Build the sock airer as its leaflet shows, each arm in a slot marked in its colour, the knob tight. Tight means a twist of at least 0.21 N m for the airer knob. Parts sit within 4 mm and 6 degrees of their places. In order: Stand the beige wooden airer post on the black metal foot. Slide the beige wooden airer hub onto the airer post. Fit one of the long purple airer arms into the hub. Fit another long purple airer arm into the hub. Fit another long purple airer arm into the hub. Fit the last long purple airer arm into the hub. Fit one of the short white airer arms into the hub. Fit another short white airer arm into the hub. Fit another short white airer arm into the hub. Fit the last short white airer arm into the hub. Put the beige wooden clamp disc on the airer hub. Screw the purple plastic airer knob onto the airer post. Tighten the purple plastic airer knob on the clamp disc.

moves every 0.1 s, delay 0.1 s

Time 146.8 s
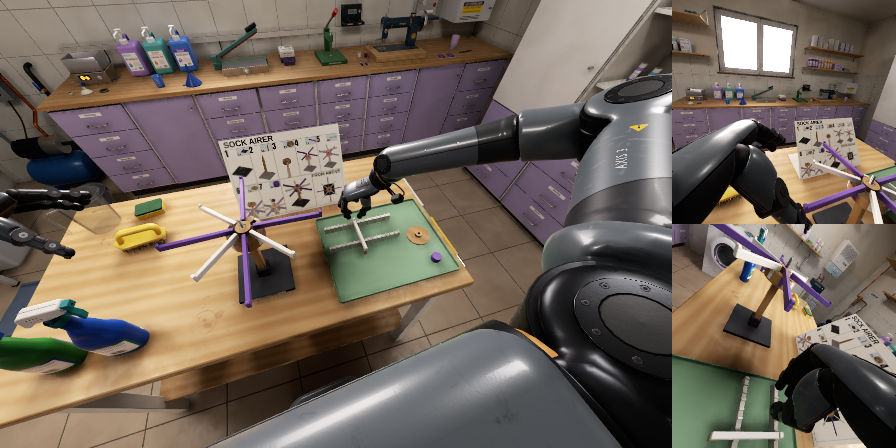C551 R518642368501600499400501508016t517531623i525563625m506563625r487540566e591545317 L382585317563572530527516405096t517513622i529394623m506393625r482393621e381573194 E480552

R509525508500481500500
R509524507500482500500
R508524505500485500500e484521508
R506524503500490499500
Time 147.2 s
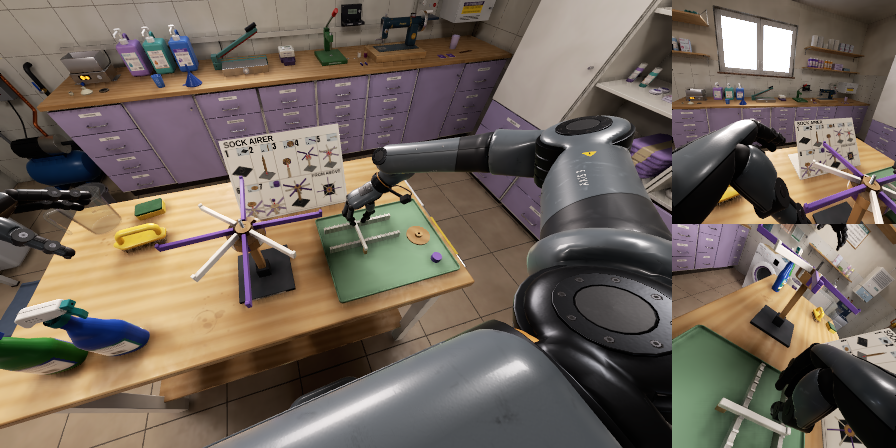C551 R522653371500600499402500481016t517531623i525563625m506563625r487540566e586556321 L382585317563572530527516405096t517513622i529394623m506393625r482393621e381573194 E480552

R504522502500495499500
R502518501
R500510500501499500500
hold
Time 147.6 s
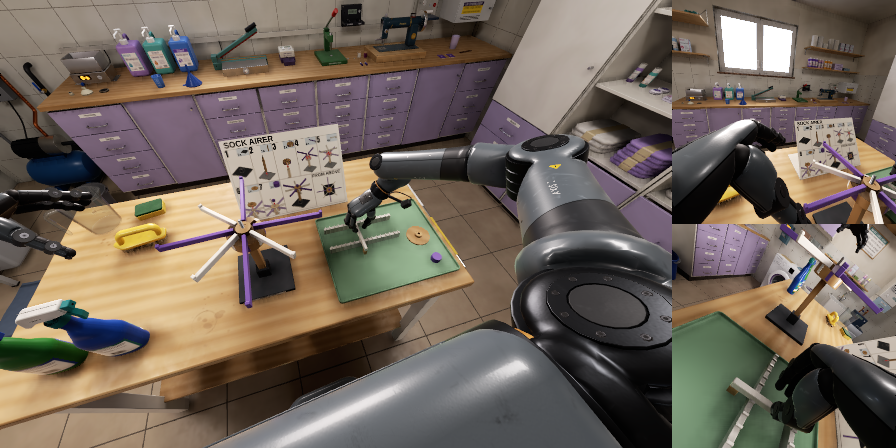C551 R524662372501600499403501474016t517531623i525563625m506563625r487540566e582562322 L382585317563572530527516405096t517513622i529394623m506393625r482393621e381573194 E480552

hold
hold
hold
R501504501500500501500
R502509502
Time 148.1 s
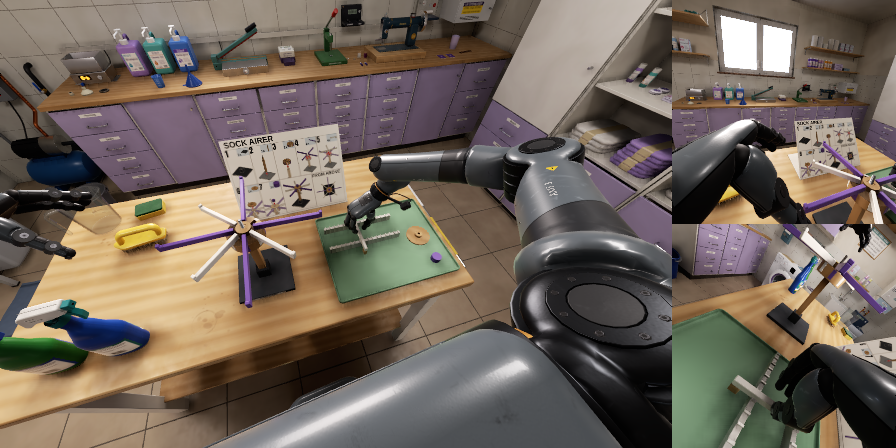C551 R524662372501600500404501473016t517531623i525563625m506563625r487540566e582562322 L382585317563572530527516405096t517513622i529394623m506393625r482393621e381573194 E480552

R502511501500500501500
R500511500
R500510500
R500509500
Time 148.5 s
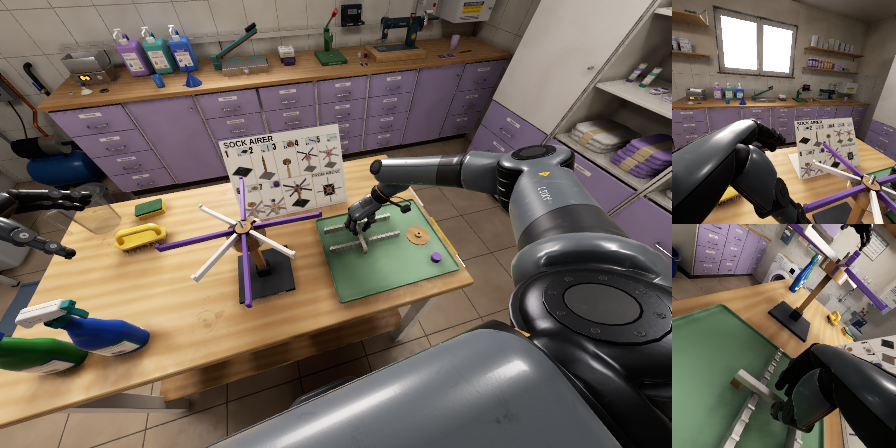C551 R524667372500600500404500473016t517531623i525563625m506563625r487540566e580566322 L382585317563572530527516405096t517513622i529394623m506393625r482393621e381573194 E480552

hold
hold
hold
hold
